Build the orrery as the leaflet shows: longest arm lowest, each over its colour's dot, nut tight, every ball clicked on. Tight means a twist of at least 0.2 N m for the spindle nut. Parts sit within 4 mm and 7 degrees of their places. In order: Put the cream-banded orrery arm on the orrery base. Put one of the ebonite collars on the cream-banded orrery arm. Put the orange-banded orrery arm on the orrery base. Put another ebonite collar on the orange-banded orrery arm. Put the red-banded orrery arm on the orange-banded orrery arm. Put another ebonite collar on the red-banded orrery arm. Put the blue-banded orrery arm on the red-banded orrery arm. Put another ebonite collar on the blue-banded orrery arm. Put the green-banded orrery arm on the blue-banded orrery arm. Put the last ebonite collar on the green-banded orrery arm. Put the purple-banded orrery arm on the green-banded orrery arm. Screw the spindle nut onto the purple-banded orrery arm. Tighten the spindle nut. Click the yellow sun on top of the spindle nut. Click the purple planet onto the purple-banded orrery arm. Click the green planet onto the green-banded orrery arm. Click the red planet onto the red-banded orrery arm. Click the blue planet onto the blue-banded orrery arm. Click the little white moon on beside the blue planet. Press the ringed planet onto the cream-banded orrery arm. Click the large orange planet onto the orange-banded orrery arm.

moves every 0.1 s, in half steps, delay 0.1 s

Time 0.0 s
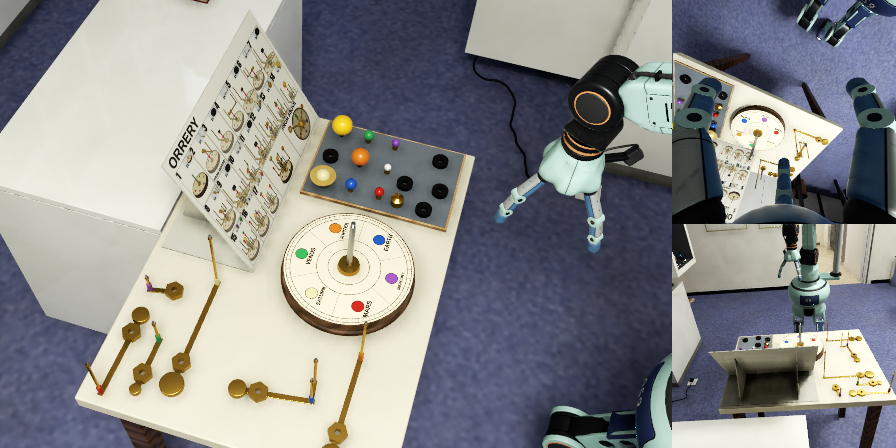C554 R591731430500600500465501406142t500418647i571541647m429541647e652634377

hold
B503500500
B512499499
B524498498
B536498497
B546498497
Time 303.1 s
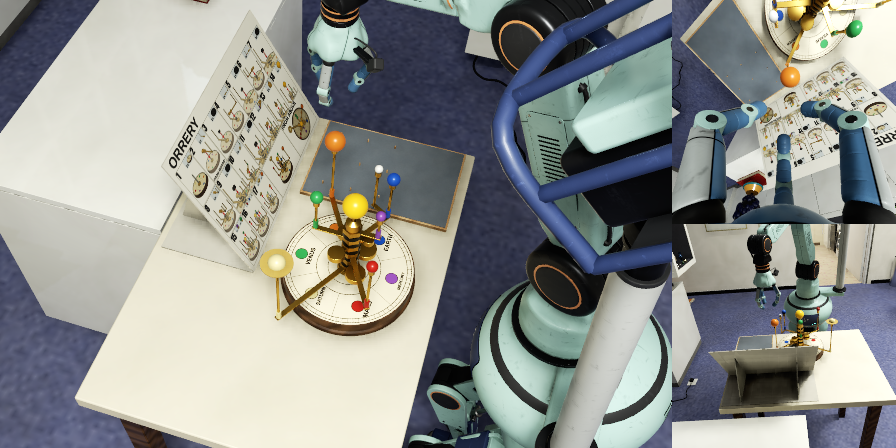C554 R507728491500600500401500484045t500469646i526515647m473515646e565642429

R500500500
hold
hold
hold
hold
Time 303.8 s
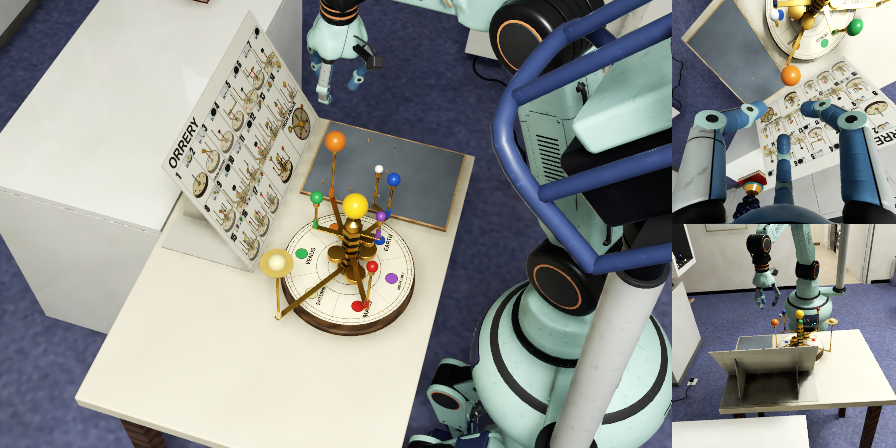C554 R507728491500600500401500484045t500469646i526515647m473515646e565643430

done
